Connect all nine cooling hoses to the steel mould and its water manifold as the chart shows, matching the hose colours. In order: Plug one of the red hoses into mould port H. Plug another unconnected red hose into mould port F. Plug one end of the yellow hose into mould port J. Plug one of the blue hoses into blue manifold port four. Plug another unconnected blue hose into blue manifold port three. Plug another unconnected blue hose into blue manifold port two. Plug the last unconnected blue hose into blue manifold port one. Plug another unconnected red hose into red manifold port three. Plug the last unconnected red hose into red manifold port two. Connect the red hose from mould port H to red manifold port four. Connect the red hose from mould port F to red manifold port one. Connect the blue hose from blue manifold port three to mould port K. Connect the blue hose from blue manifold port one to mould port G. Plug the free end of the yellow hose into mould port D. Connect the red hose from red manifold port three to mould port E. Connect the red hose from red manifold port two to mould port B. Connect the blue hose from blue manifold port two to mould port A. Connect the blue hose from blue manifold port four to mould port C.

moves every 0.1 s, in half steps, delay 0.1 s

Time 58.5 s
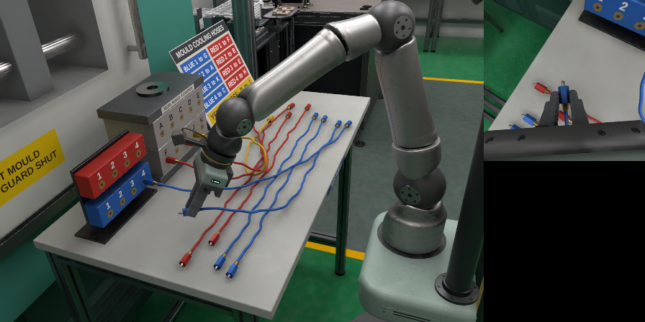C531 R460645439451587491482500598016e568565476

R454502559500536500500
R455502556500536500500
R455502556501536502500
R453504557501536502500e456520510
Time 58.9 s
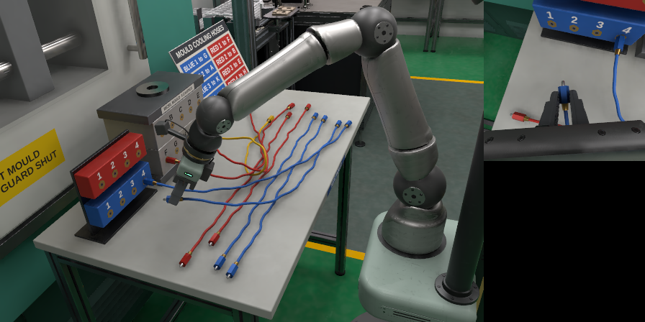C531 R448646453451587506513500599016e560568478

R451508553500534500500
R453516548500532500500
R455522535500526500500
R461524525503516501500
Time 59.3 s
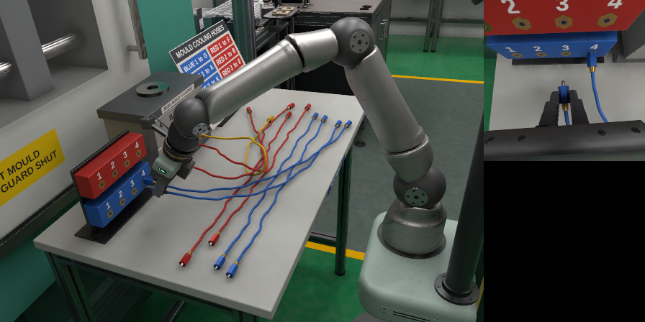C531 R439648463453587517535500594016e549573480

R468524517
R483514507
R495504503
hold
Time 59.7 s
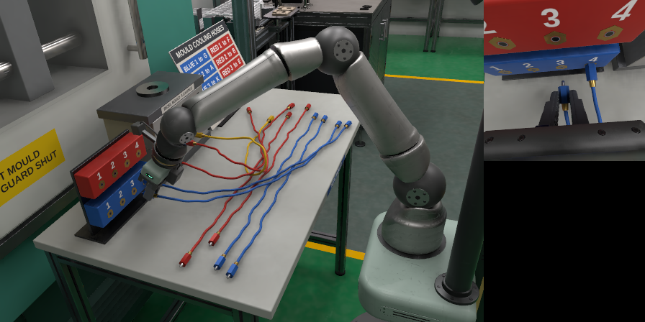C531 R432652467455587521542499591016e542577480

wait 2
R500500500
R498500501
R488500504
R480500509
